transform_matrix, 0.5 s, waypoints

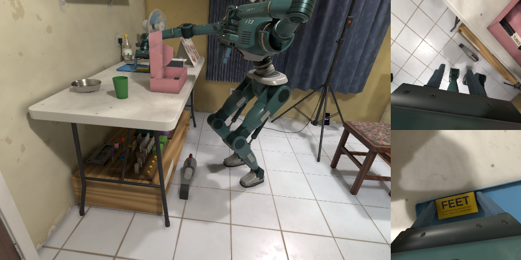R 622 -437 771, 24 41 -88, 87 -50 1, 95. L 344 198 939, 21 -1 -98, 0 -100 1, 50. Base. Camera 902 1215 1153, -35 -81 -47, -93 37 4
right matrix: 0.436 0.867 0.241 0.622 0.764 -0.498 0.411 -0.437 0.477 0.005 -0.879 0.771; gripper: 0.095
left matrix: 0.978 0.000 0.210 0.344 0.002 -1.000 -0.007 0.198 0.210 0.007 -0.978 0.939; gripper: 0.050
base: 0.000 0.000 0.000

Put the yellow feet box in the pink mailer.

right matrix: 0.437 0.867 0.242 0.622 0.763 -0.499 0.411 -0.438 0.476 0.005 -0.879 0.775; gripper: 0.077
left matrix: 0.978 0.000 0.210 0.344 0.002 -1.000 -0.007 0.199 0.210 0.007 -0.978 0.939
